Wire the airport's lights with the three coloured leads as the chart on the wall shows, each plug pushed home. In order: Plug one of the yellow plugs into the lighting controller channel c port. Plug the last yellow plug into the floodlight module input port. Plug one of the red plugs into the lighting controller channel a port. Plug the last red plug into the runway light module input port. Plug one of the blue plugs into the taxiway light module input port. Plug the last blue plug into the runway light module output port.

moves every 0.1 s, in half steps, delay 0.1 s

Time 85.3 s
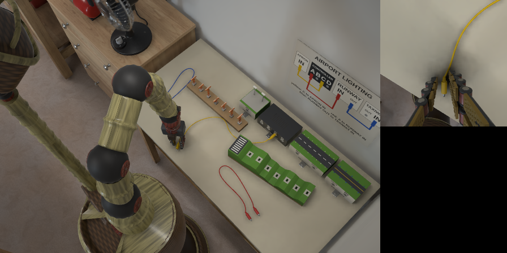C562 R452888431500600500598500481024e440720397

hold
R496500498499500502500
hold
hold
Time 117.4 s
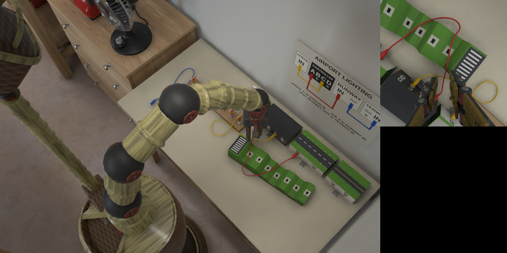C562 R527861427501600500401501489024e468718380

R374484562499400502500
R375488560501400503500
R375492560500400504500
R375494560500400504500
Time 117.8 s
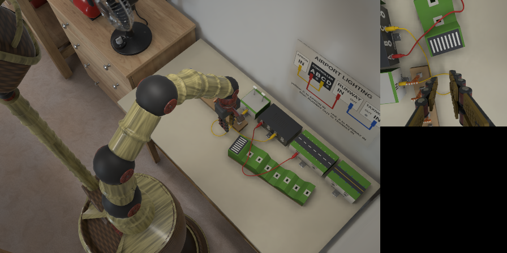C562 R502859439501600500430500429024e455713384

R377496561499400502500
R374498562501400503500
R373500564501402503500
R371504563501404503500
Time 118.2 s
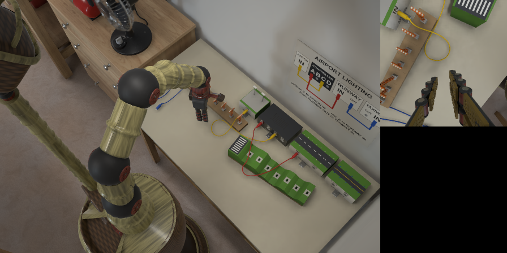C562 R477859452501600499491499400024e443712389

R371508563501408503500
R371512563501416503500
R374514562501422503500
R377518561501430503500
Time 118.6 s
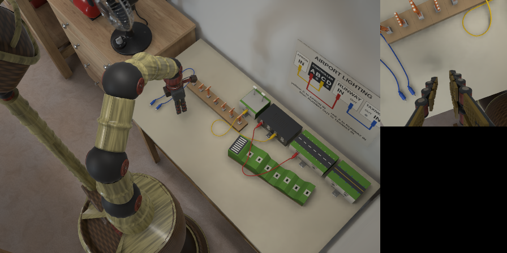C562 R451861464501600499549499413024e432714396

R383524558501440503500
R398532550503458504500
R417534542504472502500
R442538528504486502500
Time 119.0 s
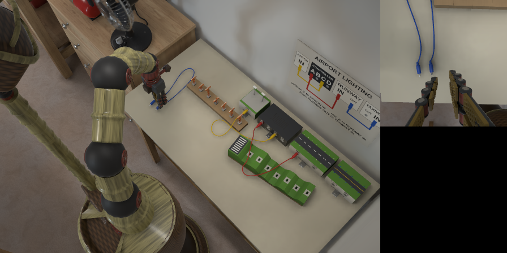C562 R430867474501600499574499433024e424719405

R461538518
R481528506501500503500
hold
R499498497
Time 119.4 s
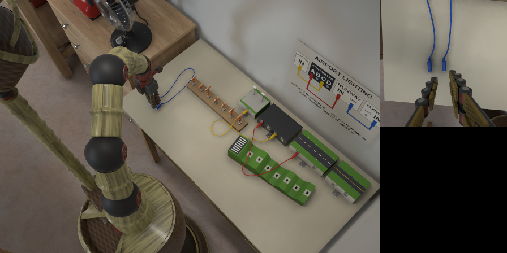C562 R425873477500600499575500434024e421723410

hold
hold
hold
hold
hold
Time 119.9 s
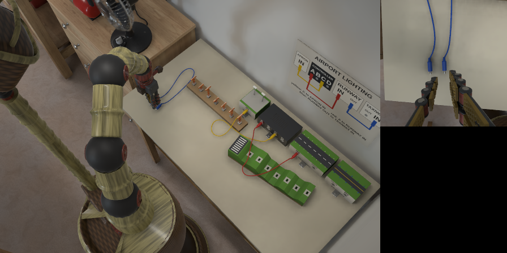C562 R425873477500600500575500434024e422723409

R500496496
hold
hold
hold
R512510511
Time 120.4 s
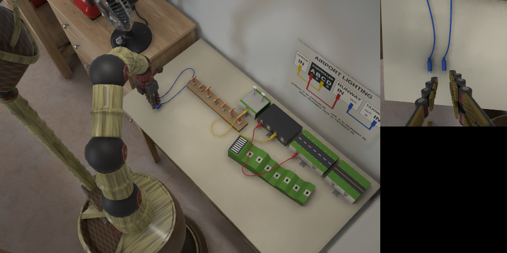C562 R425873477500600500575500434024e422723409

R524526522
R531542528
R526546523
R514546512
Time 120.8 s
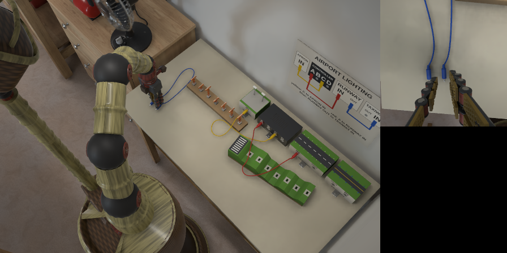C562 R430880481500600499575500434024e425730416

R505540503
R502528496
R501518498
R501508498
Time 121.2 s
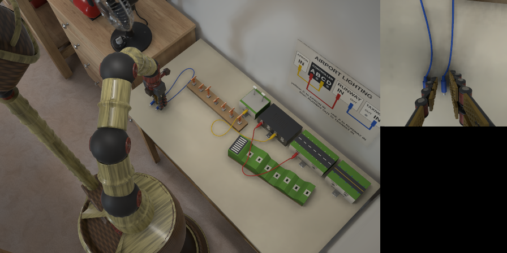C562 R431888483500600499575500434024e425734420

R499502497
hold
hold
R499500497501500498490
R499500497501500498490
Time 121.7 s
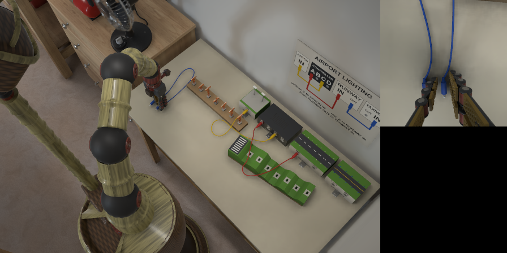C562 R431888483500600500575500434024e425735420

R499500497500500500490
hold
hold
R500500496501500498479
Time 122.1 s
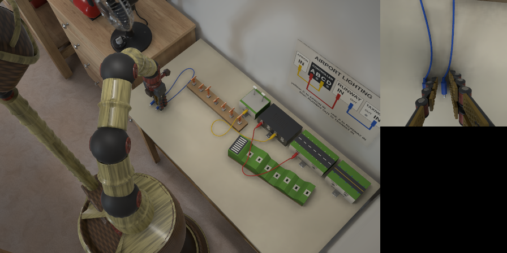C562 R431888483500600500575500434018e425735420

hold
hold
hold
hold
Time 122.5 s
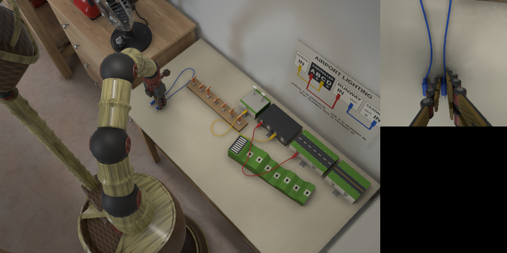C562 R431888483500600500575500434011e425735420

hold
hold
R497486496
R497462496
